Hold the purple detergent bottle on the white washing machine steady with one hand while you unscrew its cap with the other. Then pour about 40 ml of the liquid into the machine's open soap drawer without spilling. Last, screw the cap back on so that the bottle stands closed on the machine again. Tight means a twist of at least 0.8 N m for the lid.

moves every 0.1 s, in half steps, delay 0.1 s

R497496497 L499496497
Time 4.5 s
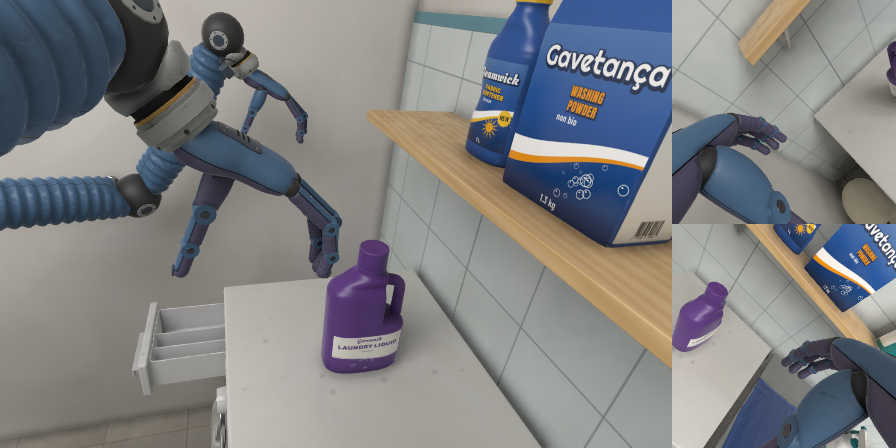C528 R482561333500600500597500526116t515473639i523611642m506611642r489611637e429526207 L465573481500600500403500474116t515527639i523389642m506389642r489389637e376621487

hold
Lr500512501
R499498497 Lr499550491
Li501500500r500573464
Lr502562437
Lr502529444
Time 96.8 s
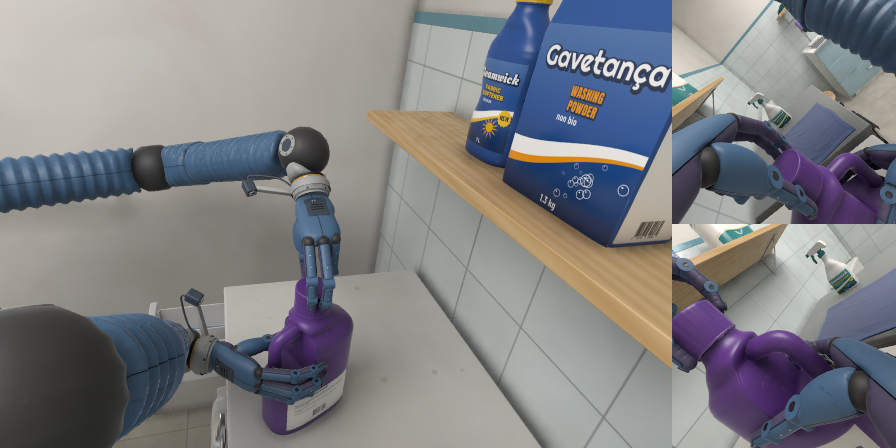C528 R494633376586501551551508414083t510507647i524603642m506606642r490609637e456553282 L497603374507597476475525594054t514489647i524421643m506420643r491464558e395596475

L499498497499520502500
L499498497502518501500
L500498496502518501500
L498496495502520501500e520498476
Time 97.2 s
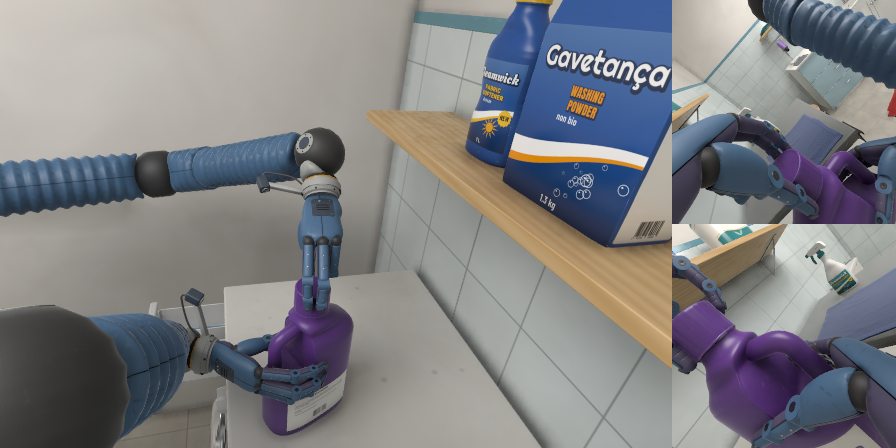C528 R494633376586501551551508414083t509506646i524603642m506607642r490609637e456553282 L497603375503597475489525596054t515489647i523420643m505421643r491464558e399598470

L500498496502520501500
L500498496502518501500
L499498497502518501500m501530488
L499498497500516500500
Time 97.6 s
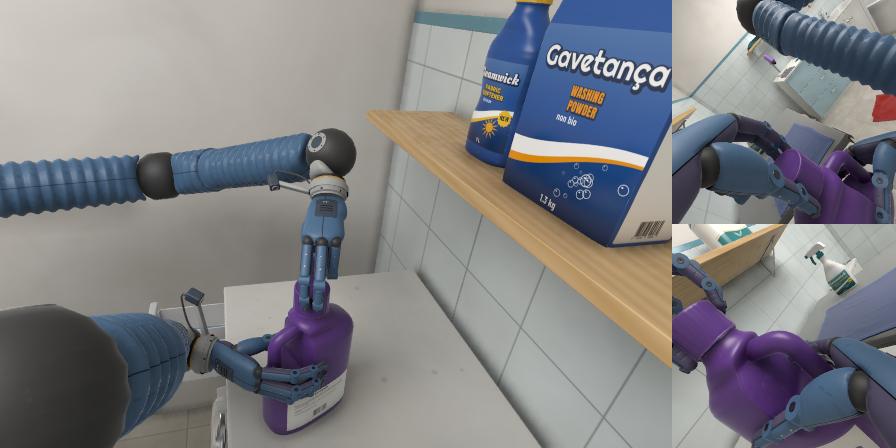C528 R494633376586501551550508414083t509507646i524603642m506607642r490609637e456553282 L497603374500597475501525597054t518490647i523420643m505422643r491464558e402597467

hold
L497498497502508501500t497452495m501530489
L497498497502508501500
L498498495501508503500
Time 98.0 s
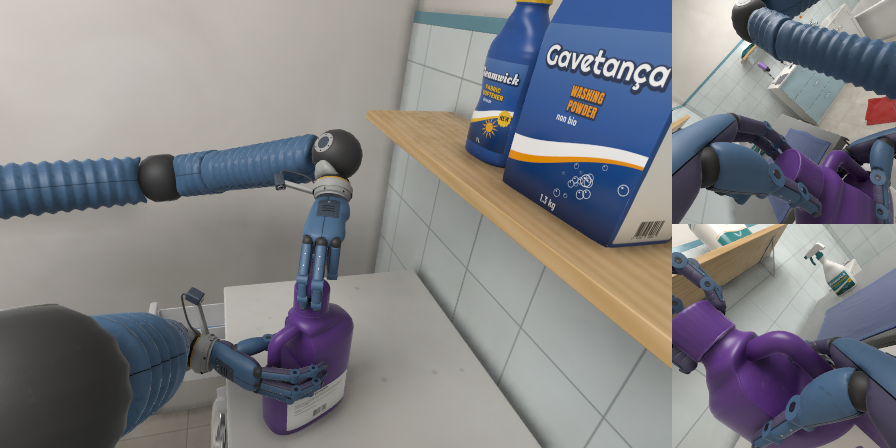C528 R494633376586501550550507414083t509507646i524603642m506607642r490609637e456553283 L497603374498597475507525596054t519490647i523420643m504422643r491464558e403598465

L500498496501510503500t495451495
L500498496502510501500
L497498497502508501500
L497498497502508501500
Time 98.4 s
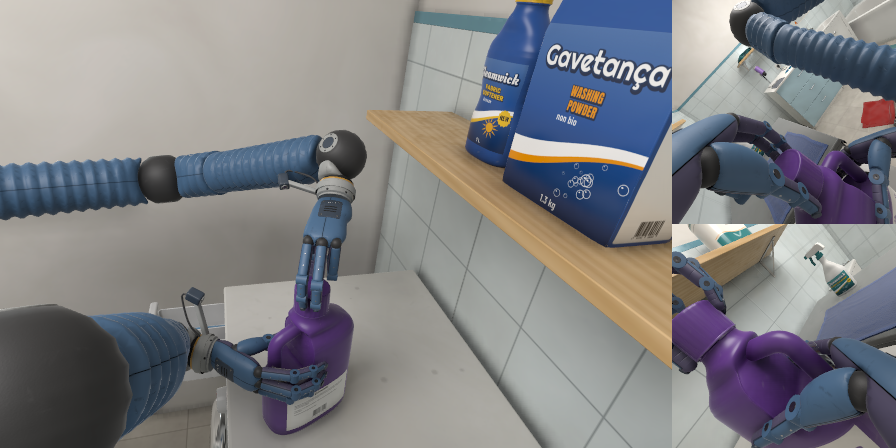C528 R495633376587501550550508414083t509507646i524603642m506607642r490609637e456553282 L497603374497597475511526596054t518490646i523420643m504422643r491464558e404598464

L497498497502510501500t494451495i498533491
L499498497502510501500
L499498497502510501500
L497498497502510501500
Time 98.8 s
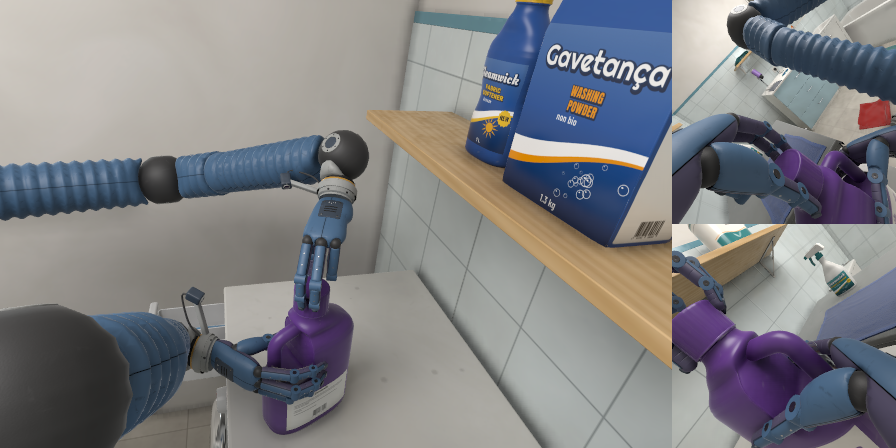C528 R494633376587501550550508414083t509506646i524603642m506607642r490609637e456554283 L497603374496597475514526596054t518490646i524420643m503422643r491464558e405597463

L497498497502510501500t493451495
L499498497502510501500
L499498497502510501500
L497498497502510501500
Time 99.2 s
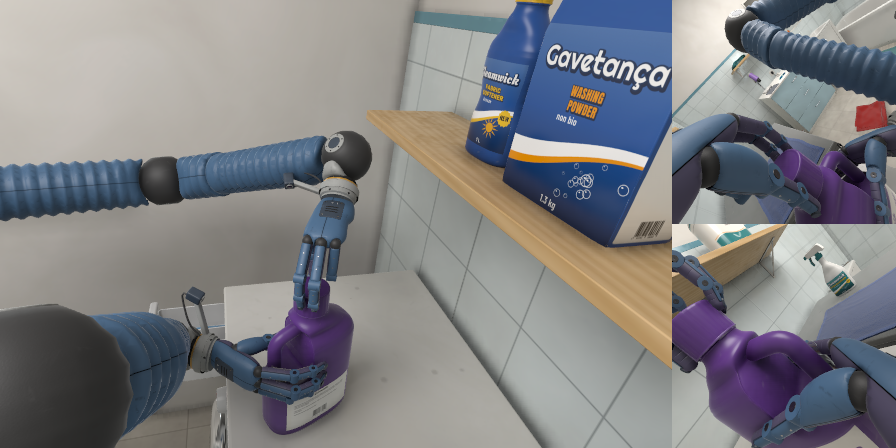C528 R495633376587501550549508413083t509507647i524603642m506607642r490609637e456554283 L497603374495597475517526595054t518490647i524421643m503422643r491464558e405598462

L498498495502510501500t493451494m503530489
L498498495503510499500
L500498496503512499500e513492482
R499494497500500500500 L499496497500500500500
